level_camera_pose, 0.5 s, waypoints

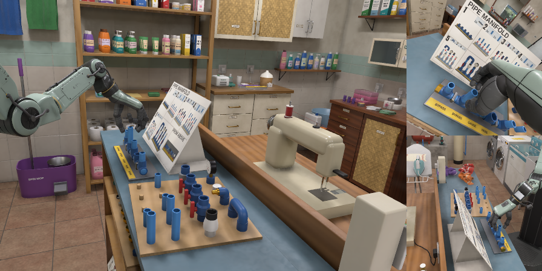R -264 382 1179, 2 100 5, 91 -4 40, 40, tips 19 26 148, 31 85 150, 8 85 149, -13 49 79. Camera 500, 2 32 95, 100 -6 0
R434595545502600505591496540040t500500500i500500500m500500500r500500500

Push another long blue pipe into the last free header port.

R436589540502600504592496540040
